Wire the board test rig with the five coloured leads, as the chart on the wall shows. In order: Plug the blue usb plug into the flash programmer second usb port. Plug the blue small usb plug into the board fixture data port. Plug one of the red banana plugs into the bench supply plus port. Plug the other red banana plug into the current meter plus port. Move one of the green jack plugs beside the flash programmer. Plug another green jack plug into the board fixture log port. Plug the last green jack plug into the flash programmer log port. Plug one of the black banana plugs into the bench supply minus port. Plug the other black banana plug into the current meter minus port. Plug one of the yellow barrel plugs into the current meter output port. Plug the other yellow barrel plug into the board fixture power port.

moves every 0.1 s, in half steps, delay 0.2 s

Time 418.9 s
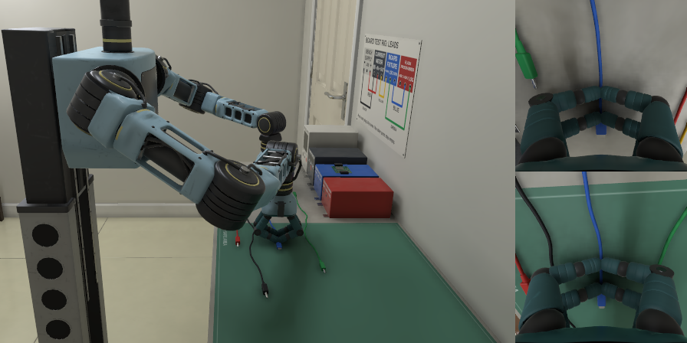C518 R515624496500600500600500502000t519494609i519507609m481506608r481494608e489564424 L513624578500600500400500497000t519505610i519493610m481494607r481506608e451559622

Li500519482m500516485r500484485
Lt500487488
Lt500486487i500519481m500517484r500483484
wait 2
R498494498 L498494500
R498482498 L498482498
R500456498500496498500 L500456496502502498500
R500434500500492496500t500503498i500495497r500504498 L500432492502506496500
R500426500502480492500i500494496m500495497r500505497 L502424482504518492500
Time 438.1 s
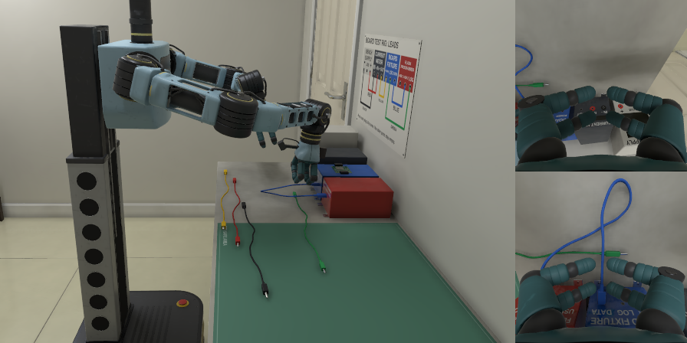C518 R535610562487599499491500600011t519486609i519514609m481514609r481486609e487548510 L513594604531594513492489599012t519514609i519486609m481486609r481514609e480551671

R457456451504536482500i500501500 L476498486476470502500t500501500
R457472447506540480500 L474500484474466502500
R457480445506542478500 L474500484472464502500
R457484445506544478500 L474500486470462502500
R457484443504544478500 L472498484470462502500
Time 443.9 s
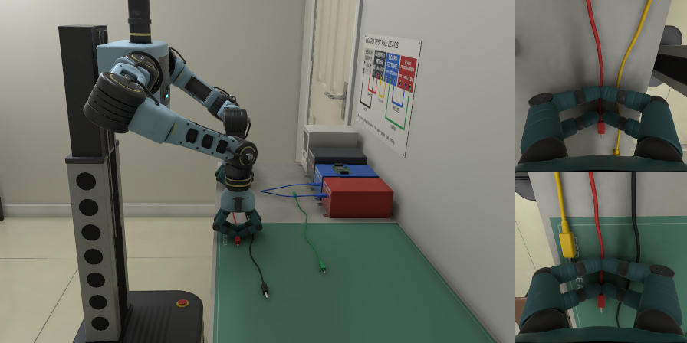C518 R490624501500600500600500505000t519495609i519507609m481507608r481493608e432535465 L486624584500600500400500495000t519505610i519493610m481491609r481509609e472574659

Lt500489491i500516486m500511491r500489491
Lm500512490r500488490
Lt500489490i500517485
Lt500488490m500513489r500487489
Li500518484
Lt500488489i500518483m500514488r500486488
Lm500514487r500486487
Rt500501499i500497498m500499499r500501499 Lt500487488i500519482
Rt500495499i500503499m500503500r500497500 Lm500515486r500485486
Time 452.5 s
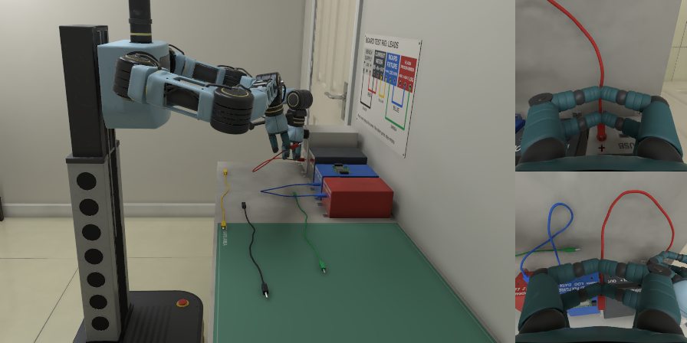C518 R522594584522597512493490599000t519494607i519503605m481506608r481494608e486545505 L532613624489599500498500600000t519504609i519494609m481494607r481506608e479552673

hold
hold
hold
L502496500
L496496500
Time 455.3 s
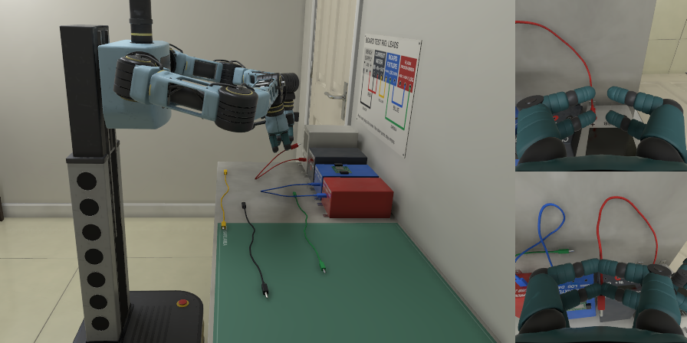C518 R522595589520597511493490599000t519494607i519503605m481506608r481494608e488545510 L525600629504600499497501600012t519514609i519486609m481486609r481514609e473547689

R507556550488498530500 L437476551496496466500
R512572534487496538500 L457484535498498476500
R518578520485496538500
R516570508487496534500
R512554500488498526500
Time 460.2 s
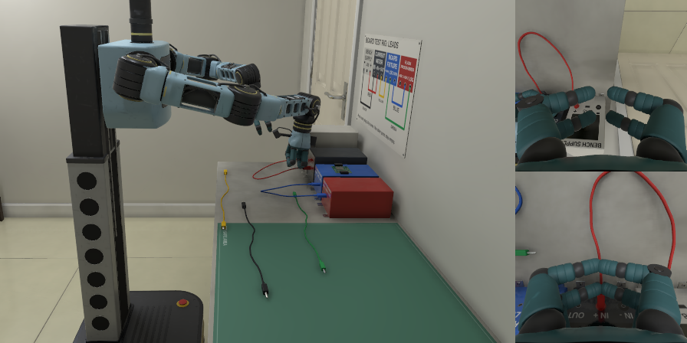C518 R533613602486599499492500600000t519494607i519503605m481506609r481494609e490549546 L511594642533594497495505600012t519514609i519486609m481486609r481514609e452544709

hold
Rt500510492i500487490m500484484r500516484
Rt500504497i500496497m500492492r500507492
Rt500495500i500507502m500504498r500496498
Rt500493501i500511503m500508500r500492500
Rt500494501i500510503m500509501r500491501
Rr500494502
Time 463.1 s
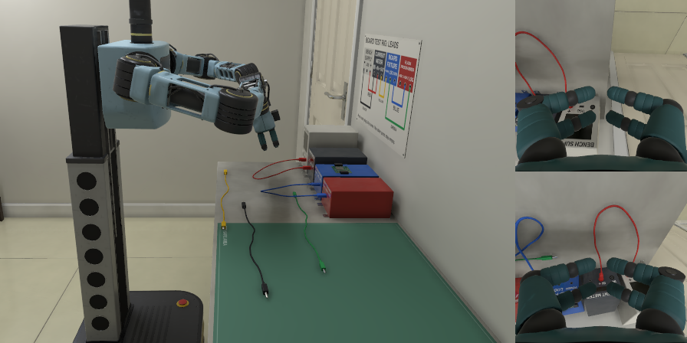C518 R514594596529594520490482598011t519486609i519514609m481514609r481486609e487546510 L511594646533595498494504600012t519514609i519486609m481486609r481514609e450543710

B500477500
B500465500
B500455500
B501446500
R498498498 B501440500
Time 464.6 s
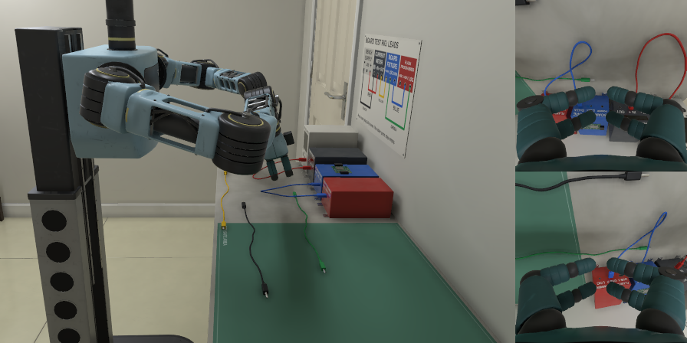C518 R519594526529594520490482598011t519486609i519514609m481514609r481486609e492546440 L516594576533595499494503600012t519514609i519486609m481486609r481514609e455543641

hold
hold
hold
hold
R500498484502506500500t500498500i500501500m500501500r500499500 L500498492498494500500t500501500i500499500m500499500r500501500
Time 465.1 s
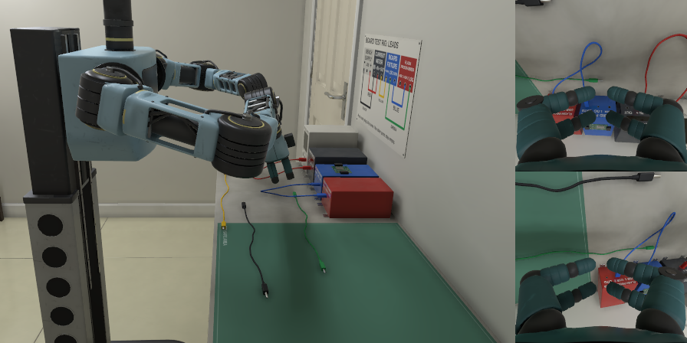C518 R519594523529594520490483598011t519486609i519514609m481514609r481486609e492546436 L516594573533595498494504600012t519514609i519486609m481486609r481514609e455543636

R502498474504514502500 L500498490494486500500
R503500456506526502500r500499500 L502500484490476500500r500501500
R505500440506536504500 L504500478486466500500
R507500428508544506500 L506498472484458500500
R509500422508548506500 L506498470482454500500
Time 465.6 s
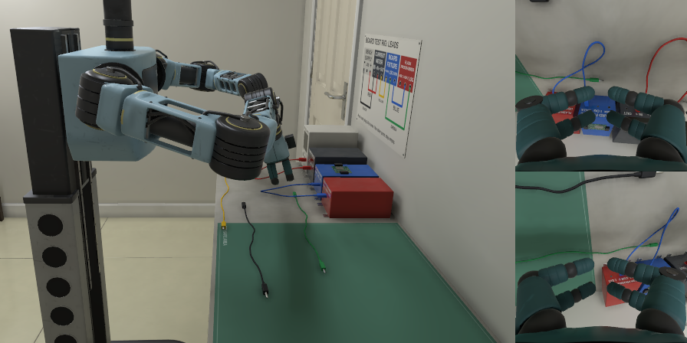C518 R519594519530593520496481598014t519485609i519515609m481515609r481485609e491547433 L516594571533595498488506599014t519515609i519485609m481485609r481515609e456544636

R511500418510550506500 L506498470482454502500
R511500418508550506500 L506500470480454502500
R511502420508550506500 L506498470480454500500
R513502424508550508500 L506498470480452500500
R515504428508550508500 L506498470480452500500
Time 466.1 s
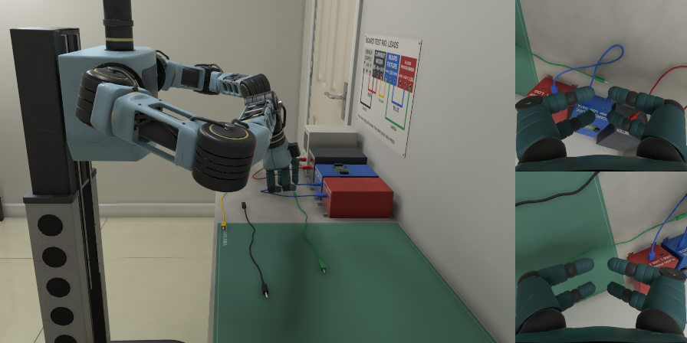C518 R521594504532594516527475593014t519485609i519515609m481515609r481485609e485547422 L517594566532595497459517590014t519515609i519485609m481485609r481515609e460546633

R517506432508550508500 L506498470480452502500
R519508438506550510500 L505498468480454502500
R521510442506550510500e484494480 L505496468480454502500
R523512448506550512500 L505496468480454502500
R525516452506550512500 L505494468482454502500
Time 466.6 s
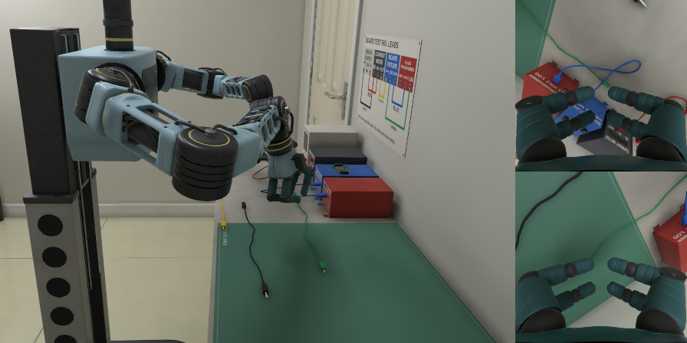C518 R524595491531594511555473579014t519485609i519515609m481515609r481485609e479547414 L519593560532594495435526571014t519515609i519485609m481485609r481515609e463549629

R527518458506548514500 L507494468482454502500e524508476
R531520463506548514500 L507494466480454502500e524508474
R533522467506548516500 L507494466480454502500e522508476
R534526471504548516500 L505494468480454502500
R532530473504548518500 L506494470480454502500
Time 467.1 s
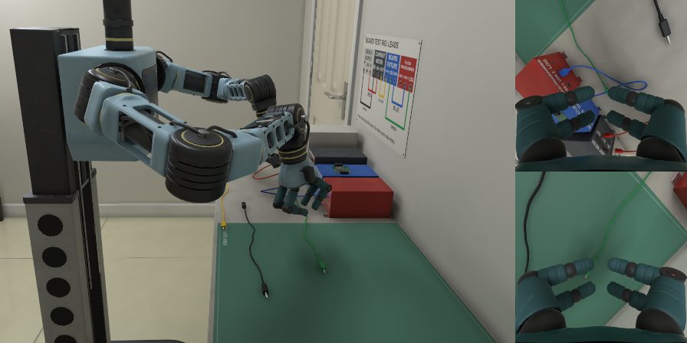C518 R529598481526597505580476554014t519485609i519515609m481515609r481485609e477547412 L520593554532594493416532544014t519515609i519485609m481485609r481515609e468551625

R530536476504548520500 L506496472482456502500
R522548480502544522500 L504502478484460502500
R518560486500540524500 L502506484486464502500
R510560492498532524500 L500510490488470502500
R506552496498522520500 L500510494490478502500
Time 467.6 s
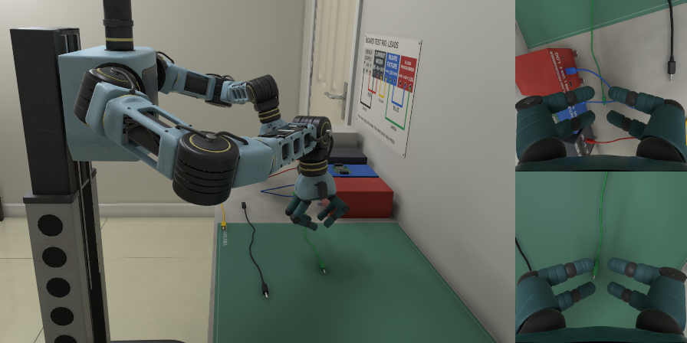C518 R536605475513599502597487522014t519485609i519515609m481515609r481485609e479550416 L522592547533594491406534508014t519515609i519485609m481485609r481515609e471554620

R500534498498514512500
hold
hold
R498500500500500500500
hold
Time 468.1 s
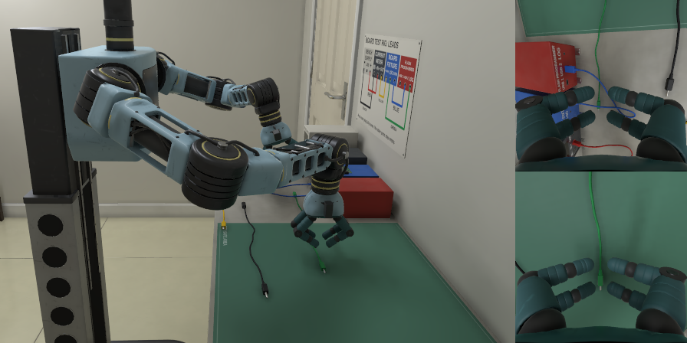C518 R537614474500600500600500506014t519485609i519515609m481515609r481485609e482554421 L523594546533594490406532493014t519515609i519485609m481485609r481515609e471556619

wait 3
R498498502 L498500502
L498500504
hold
R498498502
hold
hold
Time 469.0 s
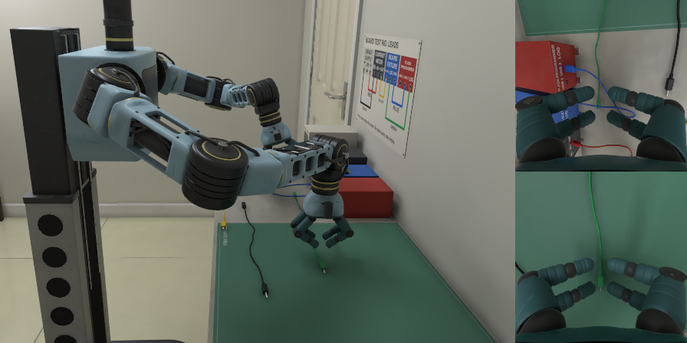C518 R537614474500600500600500506014t519485609i519515609m481515609r481485609e482554421 L523594546533594490406532493014t519515609i519485609m481485609r481515609e471556620

hold
R498512500500502500500
R496524500
R496540500
R496550500500502500500
R496548500
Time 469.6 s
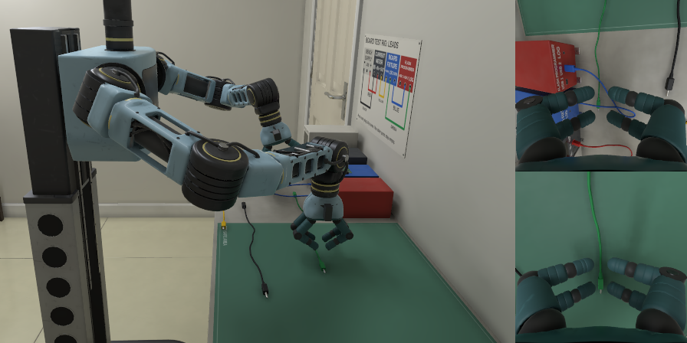C518 R537616474500600500600500505014t519485609i519515609m481515609r481485609e482554421 L522594546533594490406532493014t519515609i519485609m481485609r481515609e471556620

R498538500
R498524502
hold
R498504500
hold
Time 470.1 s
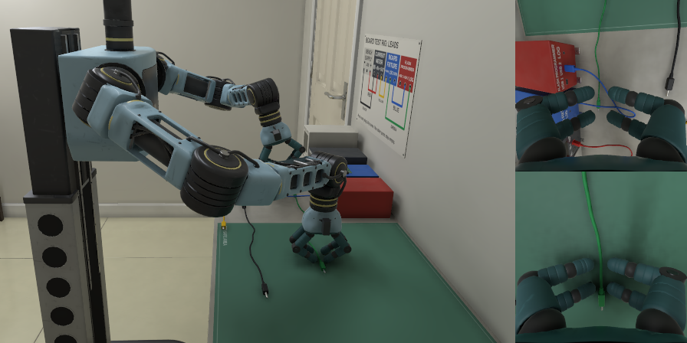C518 R537624475500600500600500505014t519485609i519515609m481515609r481485609e482557423 L522594546533594490406532493014t519515609i519485609m481485609r481515609e471556620

hold
R498504500i500501501r500499501
Rt500502501i500499501m500499501r500501501
Rt500505497i500492495m500492495r500508495
Rt500510493i500485489m500485489r500515489
Rt500512490i500481484m500481484r500519484
Rt500508495i500488492m500488492r500512492
R498498500t500501505i500501508m500506507r500494507 L496498500
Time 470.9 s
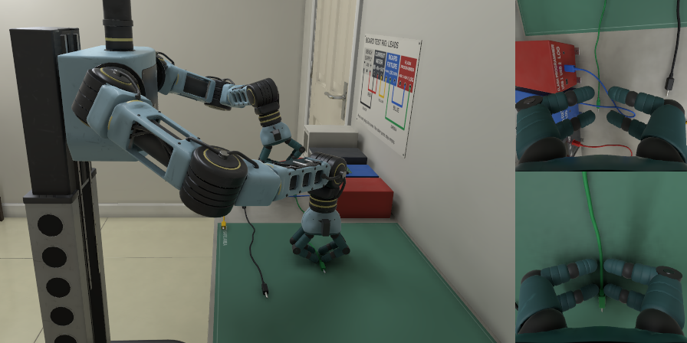C518 R537625475500600500600500505002t519490606i519508605m481508605r481492605e482558423 L522594546533594490406532493014t519515609i519485609m481485609r481515609e471556620

Rm500506506r500494506
Rt500502503i500500506
Rt500504501i500498503
Rt500505500i500497502
hold
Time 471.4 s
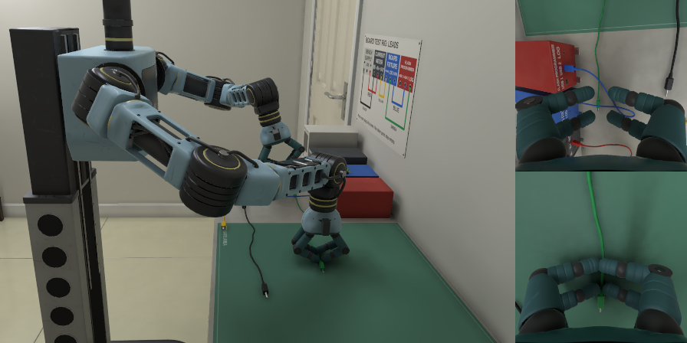C518 R537624475500600500600500505000t519493609i519504607m481510608r481490608e482558423 L522594546533594490406532493014t519515609i519485609m481485609r481515609e471556620

Rt500506499i500496501
Rt500502498i500500501m500499499r500501499
Rt500507494i500492494m500491494r500509494
Rt500512489i500486487m500484487r500516487
Rt500515487i500482483m500482484r500518484
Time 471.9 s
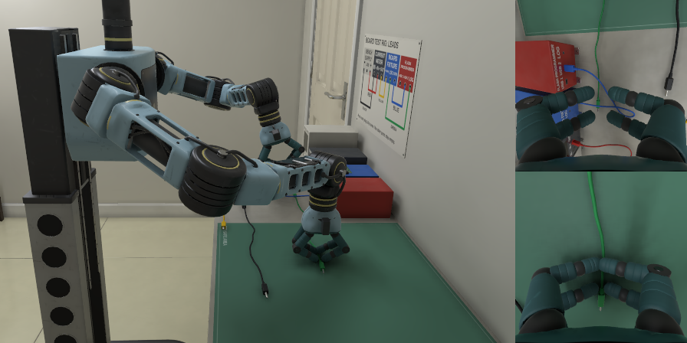C518 R537624475500600501600500505000t519494610i519504608m481511609r481489609e482558422 L522594546533594490406532493014t519515609i519485609m481485609r481515609e471556619

Rm500486488r500514488
Rt500512489i500485487m500489490r500511490
Rt500503495i500495495m500497497r500503497
Rt500494499i500507501m500506502r500494502
Rt500492501i500510503m500509504r500491504
Ri500512504m500510504r500490504
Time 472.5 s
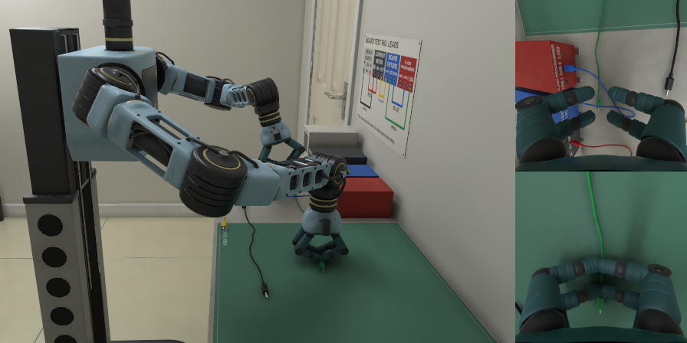C518 R537624475500600501600500505000t519494608i519504606m481505606r481495606e482558423 L522594546533594490406532493014t519515609i519485609m481485609r481515609e471556620

Rt500495502i500512505m500506503r500494502
Ri500510505m500504502r500496502
Rt500497502i500509505
hold
R500504502t500499501
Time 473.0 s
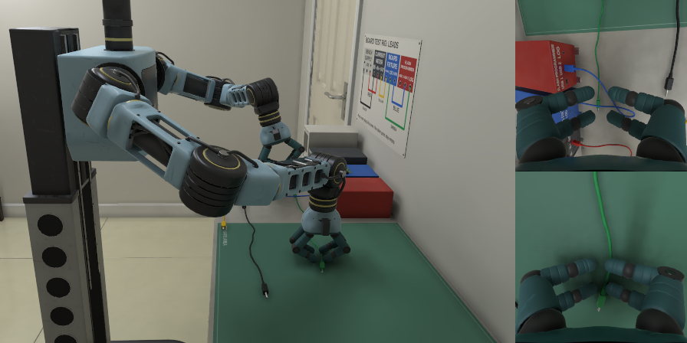C518 R537624475500600500600500505010t519487609i519513607m481514608r481486608e482558423 L522594546533594490406532493014t519515609i519485609m481485609r481515609e471556620

Rt500502499i500499501m500497499r500503499
Rt500507495i500491495m500490493r500510493
Rt500511492i500485490m500484488r500516488
Rt500509493i500486491m500485489r500514489
Rt500495505i500505506m500506506r500494506
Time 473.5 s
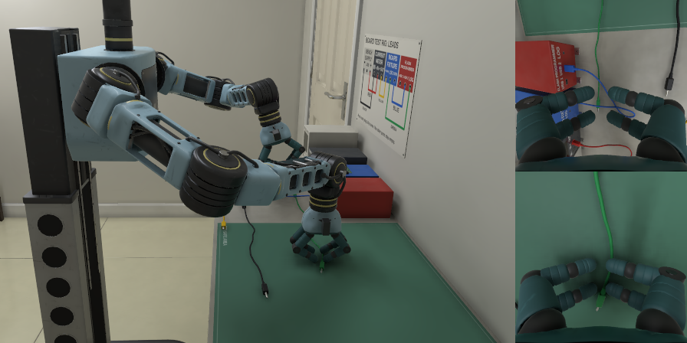C518 R537624475500600500600500505007t519488607i519512606m481512607r481489607e482558423 L522594546533594490406532493014t519515609i519485609m481485609r481515609e471556619

R496498500t500501505i500501507m500505506r500495506
Rt500501504i500500506
Rt500503502r500498502
Rt500505500i500497502
Ri500497502
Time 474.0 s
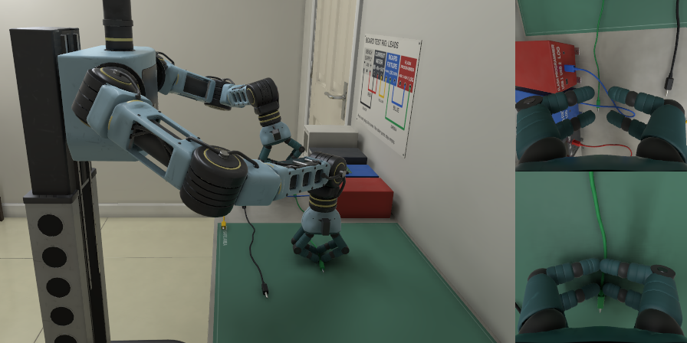C518 R537624475500600500600500505000t519492608i519506606m481509608r481491608e482558423 L522594546533594490406532493014t519515609i519485609m481485609r481515609e471556620

Rt500505499
Rt500506499i500496501
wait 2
Rt500504496i500496497m500495497r500504497
Rt500509491i500488490m500487490r500512491
Rt500514486i500482483m500482484r500518484
Ri500482483m500485486
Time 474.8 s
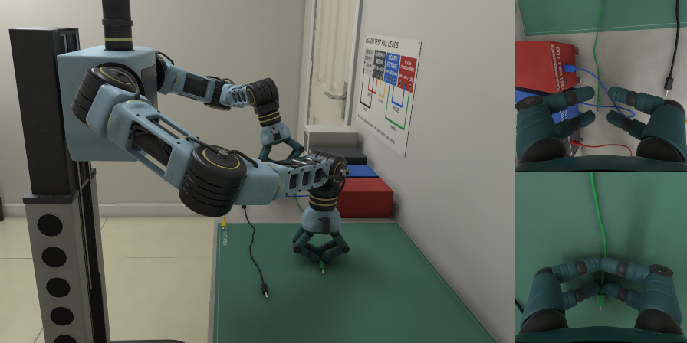C518 R537624475500600501600500505000t519495611i519506609m481510609r481490608e482558423 L522594546533594490406532493014t519515609i519485609m481485609r481515609e471556619

Ri500482484m500486487
Rt500512489i500484487m500488489r500512489
Rt500511491i500486490m500490492r500510492
R498496500t500509493i500488492m500493494r500508494
R498488498t500507495i500491495m500495497r500505497
R498478494t500506496i500494497m500498499r500502499e502484494 L500500494
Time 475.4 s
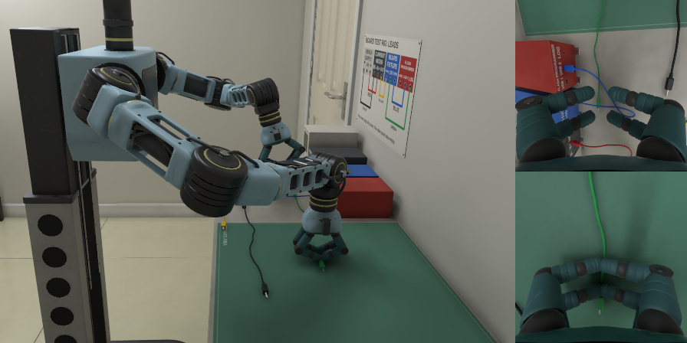C518 R537624475500600501600500505000t519496609i519505607m481505606r481494606e482558423 L522594546533594490406532493014t519515609i519485609m481485609r481515609e471556620

R498470482t500504497i500496498m500501500r500500501 L504502482500500502500
R499476456t500505497i500495498m500500499r500501500 L509510456502500506500
R501486428t500505496i500494497m500499499r500501499 L519516432502500512500
R504494404t500506495i500493496m500498498r500502498 L525522410502500514500
R506498394m500497498r500503498 L528524400502500516500
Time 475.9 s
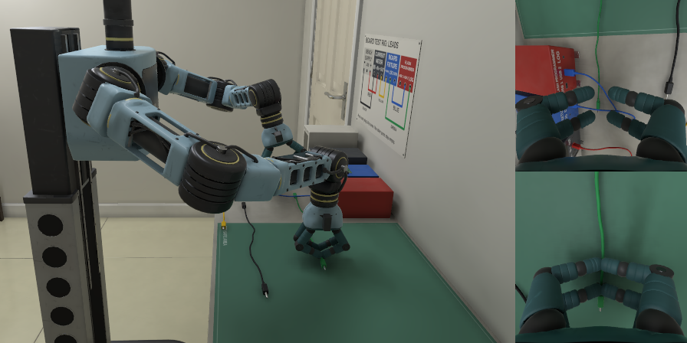C518 R537620471500600500600500505000t519495610i519506609m481506607r481494607e481555421 L523595543531595490405530493014t519515609i519485609m481485609r481515609e473556617

R506498392t500507495i500492495m500496498r500503498 L528524396500500516500
R504498392i500491494m500496497r500504497 L528524396500500516500
R504498390t500507494m500495497 L528528400502500516500
R504498390t500508494i500490494m500495496r500505496 L529536408504500518500
R504498394i500490493m500494496r500506496 L529552426506500522500
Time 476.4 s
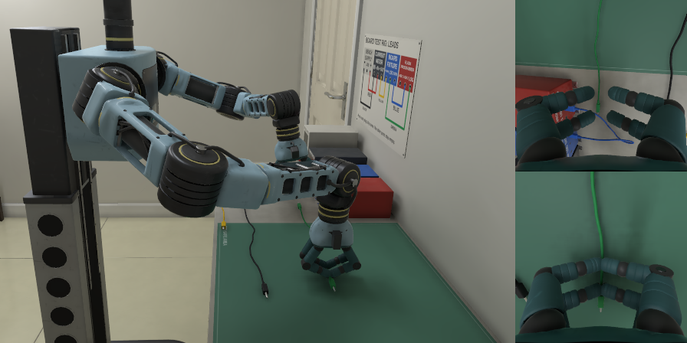C518 R538620451500600501600500505000t519496610i519506608m481506607r481494607e475553412 L529600523519598492402519493014t519515609i519485609m481485609r481515609e483558597

R504500402t500509493i500489492m500494495r500506495 L527564446510500524500
R503498420m500493495r500507495 L522564470510500522500
R501498440t500509492i500488491m500493494r500507494 L516556488510500518500
R499498466t500510492m500492494r500508494 L508536498
Ri500487490m500492493r500508493
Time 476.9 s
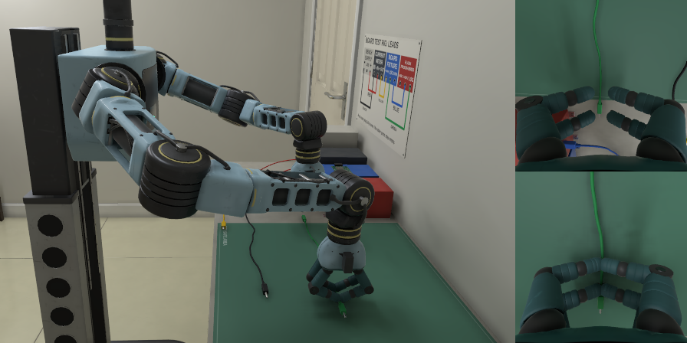C518 R540620431500600501600500505000t519496610i519506608m481506607r481494607e469550406 L534611510504600498400503494014t519515609i519485609m481485609r481515609e486557575

Rt500510491m500491493r500509493
Ri500486489m500491492r500509492 L498502502500500500500
Rt500511491m500490492r500510492 L498500502
Rt500511490i500485488m500490491r500510491
Rm500489491r500511491
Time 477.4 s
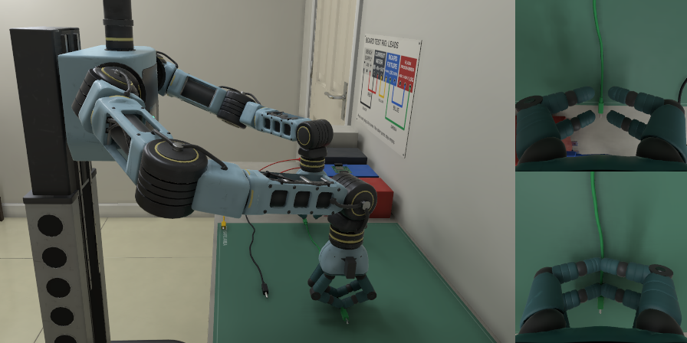C518 R540620428500600500600500505000t519496610i519505608m481505607r481494607e468550405 L535614510500600500400500494014t519515609i519485609m481485609r481515609e486557570

Rt500512489i500484487m500489490r500511490
Rm500488490r500512490
Ri500484486m500488489r500512489
Rt500513488i500483486
Ri500483485m500487488r500513488
Rt500514487i500482484r500513487
Rm500486487r500514487
Ri500482483r500514486
Rt500514486i500481483m500485486r500515486
hold
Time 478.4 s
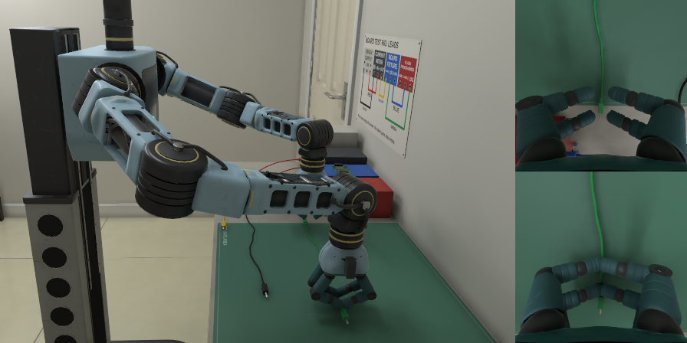C518 R540620428500600500600500505000t519496610i519505608m481505607r481495607e468550405 L535614510500600500400500494014t519515609i519485609m481485609r481515609e486557570

L498502500
Rt500515486r500515485 L498512498500502500500
L496526496500504500500
L496542496500506500500
L496550496500506500500
L496546498e494510486
Re504494500 L496536500e496506490
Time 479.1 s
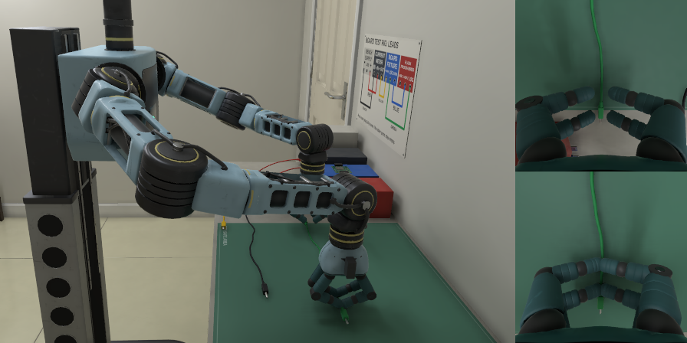C518 R540620428500600500600500505000t519496610i519505608m481505607r481495607e468550405 L535618510500600500400500495014t519515609i519485609m481485609r481515609e485558568

hold
hold
hold
R498498502
Li500499501m500499501
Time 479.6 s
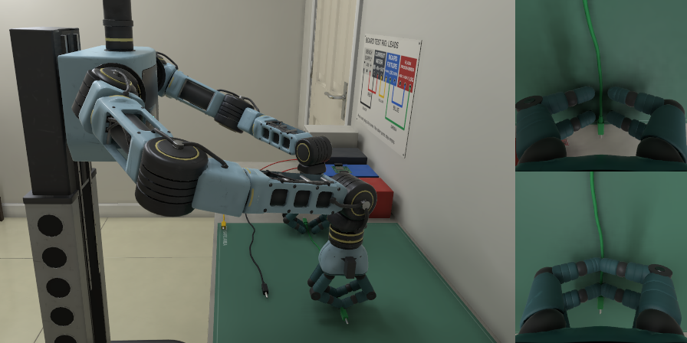C518 R540620428500600500600500505000t519496610i519505608m481505607r481495607e468549405 L535624509500600500400500497014t519515609i519485609m481485609r481515609e484560567

Lt500501501r500501501
Lt500497501i500503501m500503501r500497501
Lt500496498i500506497m500506497r500494497
L498504502t500491494i500514490m500514490r500486490
Lt500488491i500518485m500518485r500482485
Lt500502502i500497503m500497503r500503503
Lt500501505i500497507m500495506r500505506
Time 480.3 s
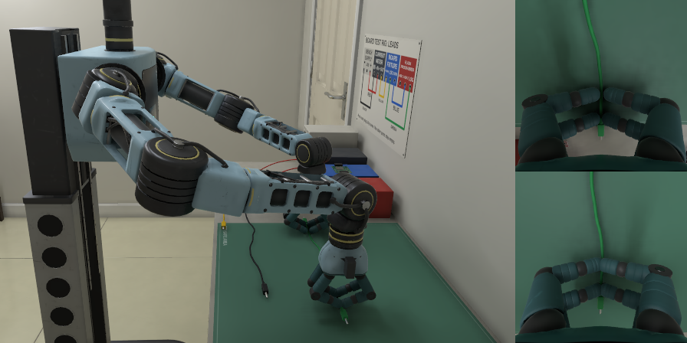C518 R540620428500600500600500505000t519496610i519505608m481505607r481495607e468549405 L535624509500600500400500497003t519510606i519491606m481491606r481509606e484560567

Lt500499504i500499507m500495505r500505505
hold
Lt500496501i500504501
Lt500496501i500504501
Lt500495500i500505500
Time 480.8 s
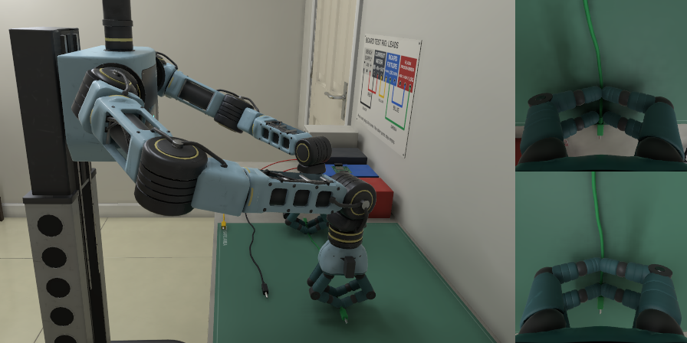C518 R539620428500600500600500505000t519496610i519505608m481505607r481495607e468549405 L535624509500600500400500497000t519507608i519494608m481490608r481510608e484560567

L498504502500500500500t500495500
Lt500494499i500506499
Lt500495496i500507494m500506496r500494496
Lt500490491i500515487m500514490r500486490
Lt500486486i500521479m500519483r500481483
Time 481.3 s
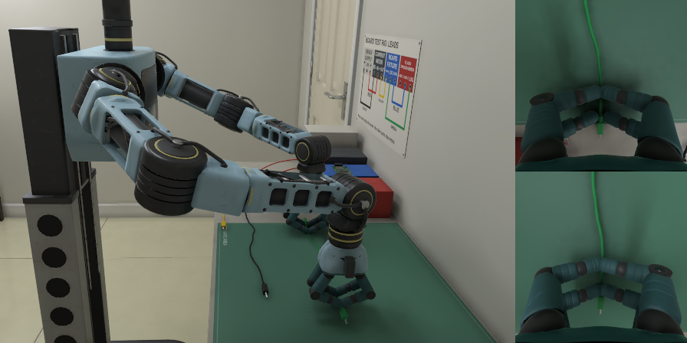C518 R539620428500600500600500505000t519496610i519505608m481505607r481495607e468549405 L535623509500600500400500497000t519505611i519494611m481489609r481511609e485560567

R500498502 Lm500515487r500485487
hold
hold
Li500520480m500515486
Lt500490490i500515485m500510490r500490490
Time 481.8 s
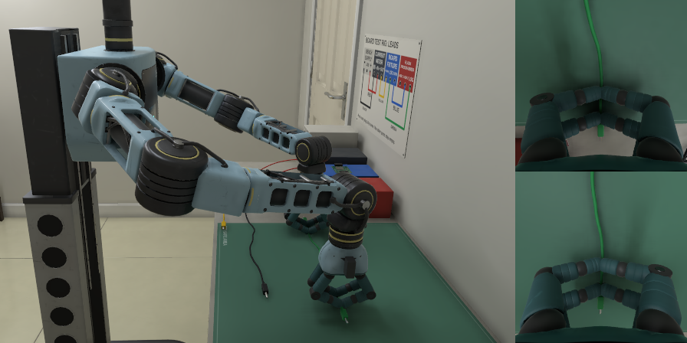C518 R540620428500600500600500505000t519496610i519505608m481505607r481495607e468549405 L535624509500600500400500497000t519505609i519494609m481495606r481505606e484560567

Lt500500496i500504494m500501498r500499498
Lt500508499i500493499m500493502r500507502
Lt500509501i500491501m500491503r500509503
Lt500508502i500491502m500490504r500510504
Lt500506502i500493502m500494502r500506502
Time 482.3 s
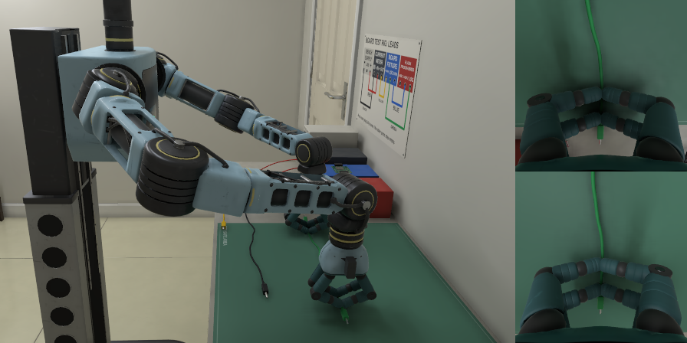C518 R540620428500600500600500505000t519496610i519505608m481505607r481495607e468549405 L535624509500600500400500497001t519509607i519492607m481492607r481508607e484560567

Lt500504502i500495502m500496502r500504502
Li500496502
Li500498501
L498504500t500498499i500504498m500504498r500496498
Lt500493496i500511493m500511493r500489493
Lt500488491i500518486m500517486r500483486
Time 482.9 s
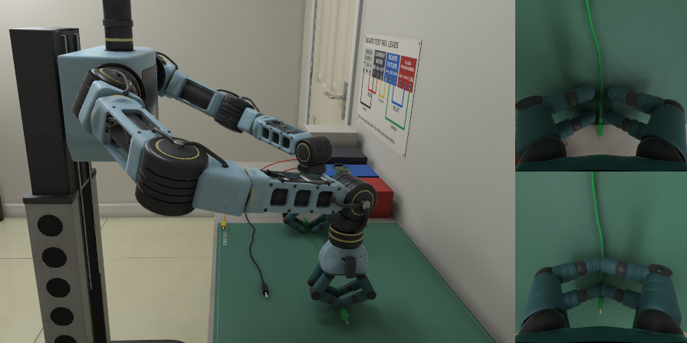C518 R540620428500600500600500505000t519496610i519505608m481505607r481495607e468549405 L535624509500600500400500497014t519515609i519485608m481486609r481514609e484560567

Lt500489492i500516487m500516487r500484487
Lt500504504i500493506m500494506r500506506
Lt500499505i500498508m500495506r500505506
Lt500499504
Lt500497502
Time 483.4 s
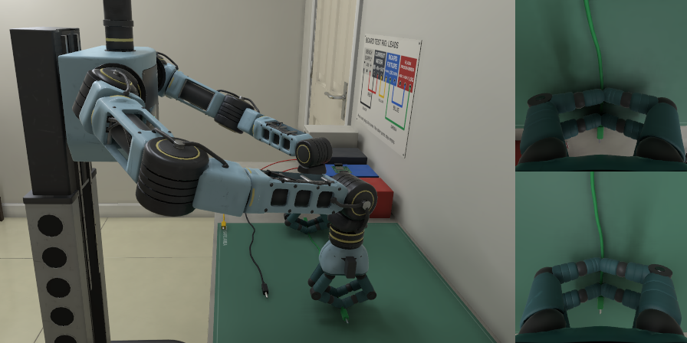C518 R540620428500600500600500505000t519496610i519505608m481505607r481495607e468549405 L535625509500600500400500497000t519509606i519494604m481493605r481507605e484560566

Lt500496501i500504501
Lt500496501i500504501
Lt500495500i500505500
Lt500495500
Lt500494499i500506499
